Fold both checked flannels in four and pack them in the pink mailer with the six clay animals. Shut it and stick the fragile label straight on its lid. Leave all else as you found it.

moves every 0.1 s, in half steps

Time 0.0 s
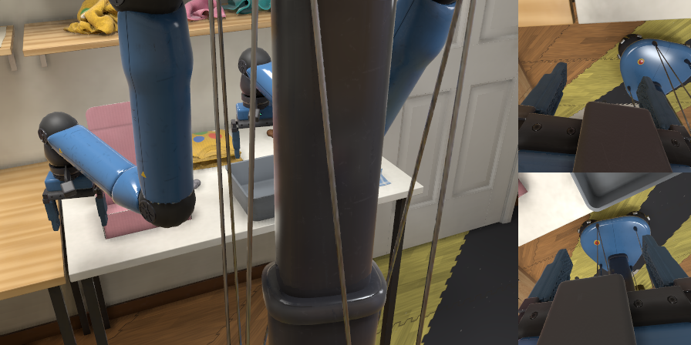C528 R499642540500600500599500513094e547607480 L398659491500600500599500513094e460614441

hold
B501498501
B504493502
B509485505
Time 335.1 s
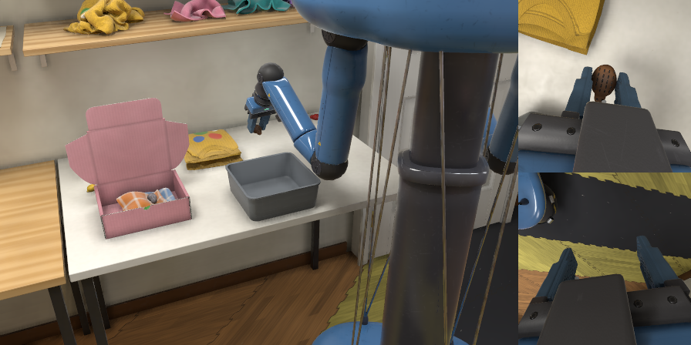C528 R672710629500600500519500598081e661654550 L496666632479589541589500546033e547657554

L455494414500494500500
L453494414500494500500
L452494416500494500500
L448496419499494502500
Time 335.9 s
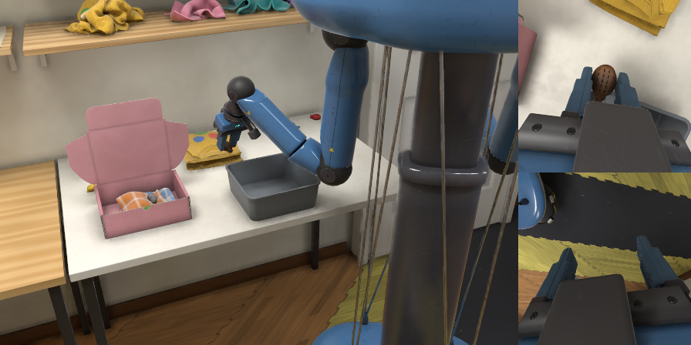C528 R672710629500600500519500598081e661654550 L473664598475588540584499554033e548658548

L433500444497496501500
L426500448498496499500
L423502450497494498500
L420504451496494500500
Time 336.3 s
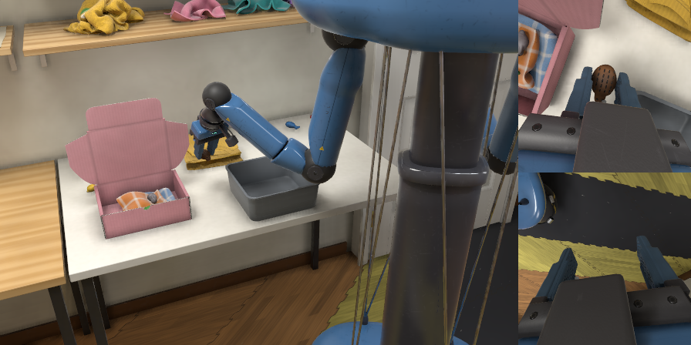C528 R672710629500600500519500598081e661654550 L456665586475589537582499557033e538656549

L416504453496496500500
L414504457498496499500
L415506459498496499500
L415508464496496500500
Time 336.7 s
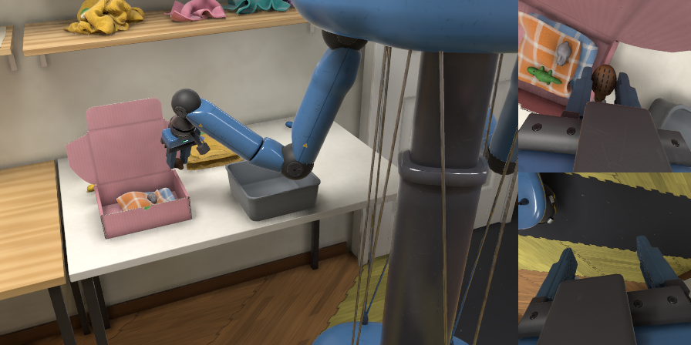C528 R672710629500600500519500598081e661654550 L438666576475590535581499559033e523653549

L413512467496496500500
L410518471497500498500
L409530473495502497500
L412540476494502499500
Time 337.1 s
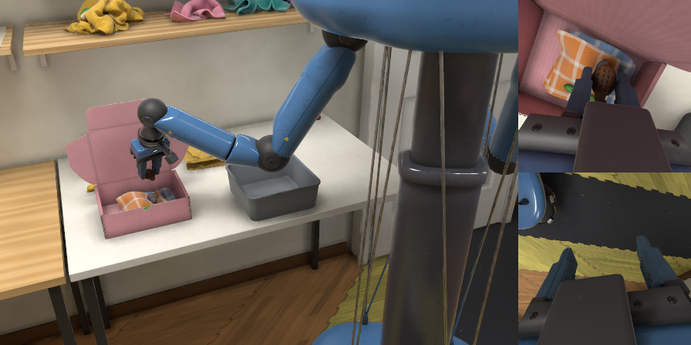C528 R672710629500600500519500598081e661654550 L418672570478592532581499559033e508646548

L431544483496502500500
L453544489496504500500
L473542496
L484538500500502500500
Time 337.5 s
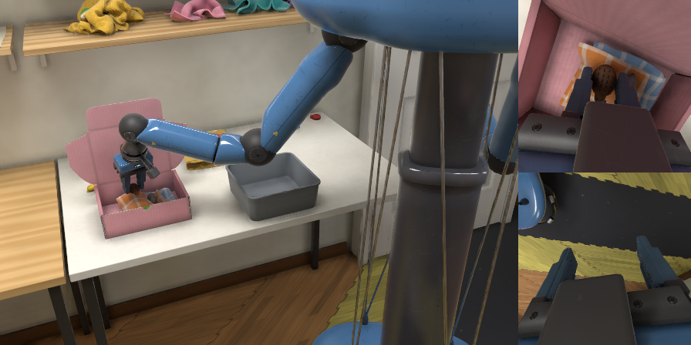C528 R672710629500600500519500598081e661654550 L408682568479593531582499557033e499641547

R500500500 L492536502500504500500
L494532503
L497526505
L500520504
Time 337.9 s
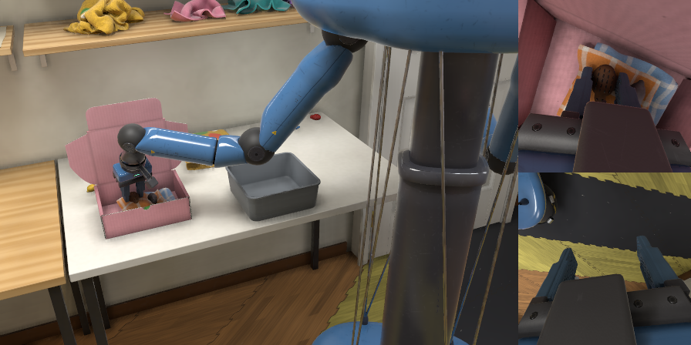C528 R672710629500600500519500598081e661654550 L407688568480593531583499555033e498640548

L501510503500502500500
L500502500
hold
hold
hold
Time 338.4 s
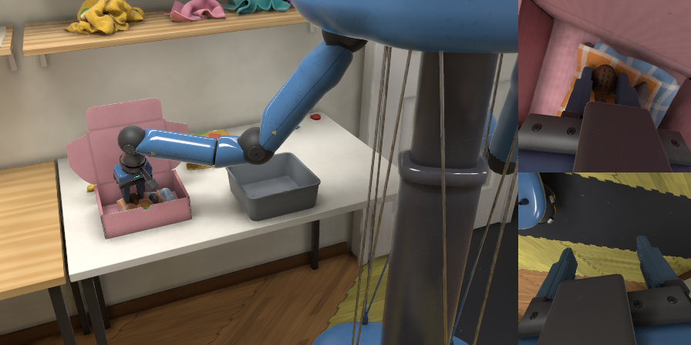C528 R672710629500600500519500598081e661654550 L407689568480593531584499555033e498640548

L500500500499500502506
L500498500
L500494500502498501511
L503480495
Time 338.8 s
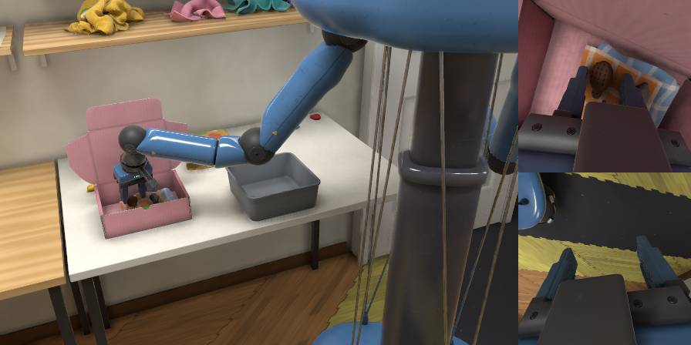C528 R672710629500600500519500598081e661654550 L407688569479593531583500555044e499640548

L508462491500498500500
L514442492
L524434495502498501500
L547436507503498502500
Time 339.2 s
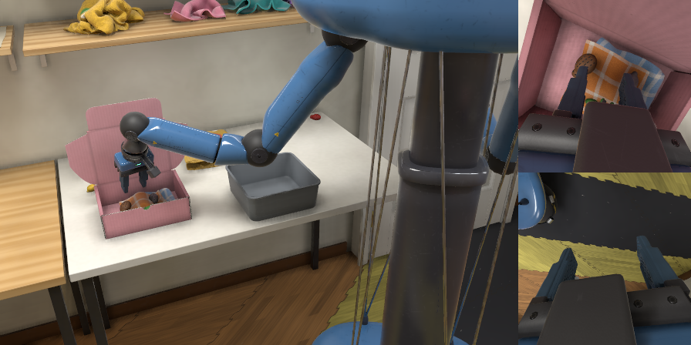C528 R672710629500600500519500598081e661654550 L410677567478592531583501556044e501642547

L570444520503498502504
L585456529503498502500
L594466534505498503505
L593476536506502501500
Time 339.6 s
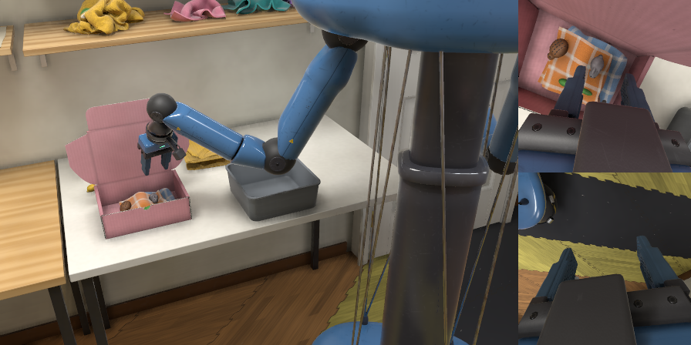C528 R672710629500600500519500598081e661654550 L428666572475591534581501558049e514649548

L591486539504504500500
L589494543504506500500
L591496546504508500500
L592494549503506502500
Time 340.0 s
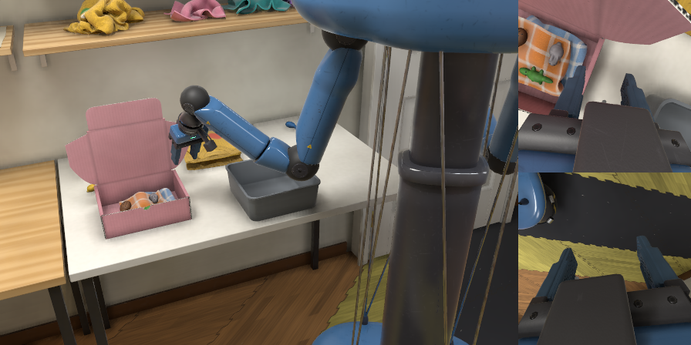C528 R672710629500600500519500598081e661654550 L448664582475589537584501555049e529655549

L591496554503506502503
L590498555504508500500
L588498556504508500500
L582498557504506500500
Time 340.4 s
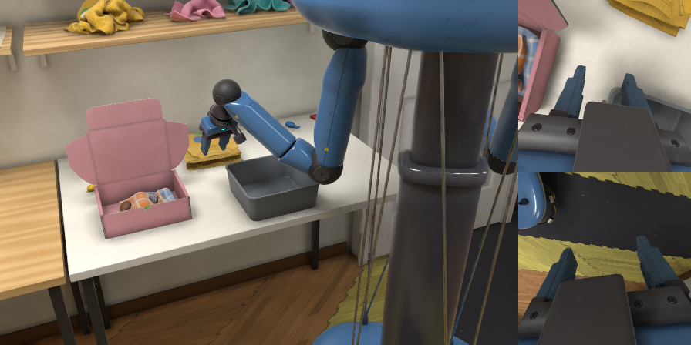C528 R672710629500600500519500598081e661654550 L467663594475588541586501551051e544657549

L579500560504506500500
L578502562504506500500
L574502564503506502500
L572504567502508501500
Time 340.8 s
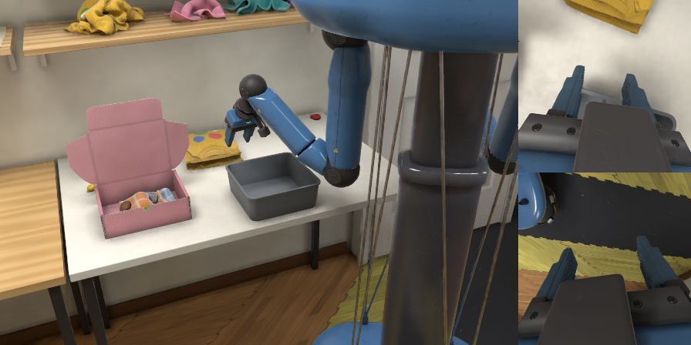C528 R672710629500600500519500598081e661654550 L484663607476587544588501547052e554658545

L572504570503508499503
L569506573504506500500
L567506576504506500500
L566508578504508500500
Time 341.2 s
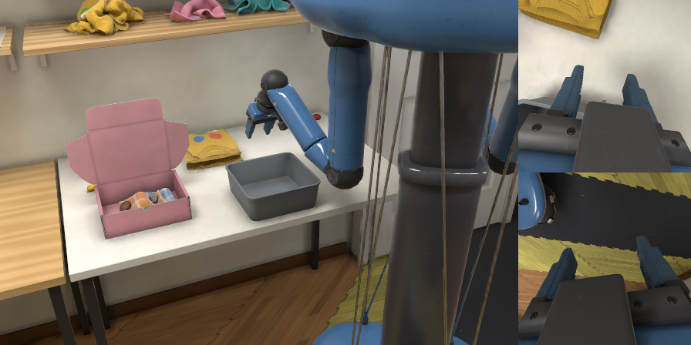C528 R672710629500600500519500598081e661654550 L500664623477586546590501543055e554658543

L565508582504508500500
L564510584504506500500
L562510585504506500500
L560510584504506500500
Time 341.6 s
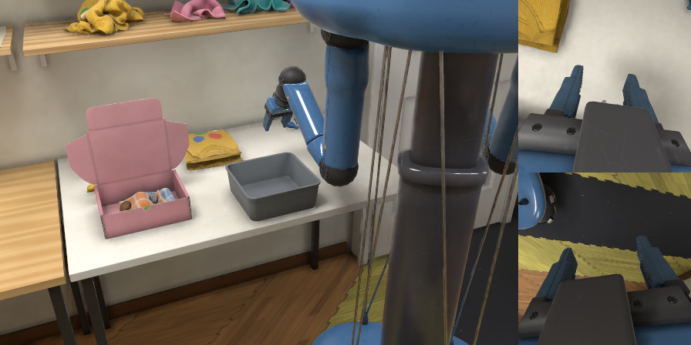C528 R672710629500600500519500598081e661654550 L514667641479584550592500539055e551658548

L558510583503508502500
L557512584503508502500
L554512585504506500500
L553512584504506500500
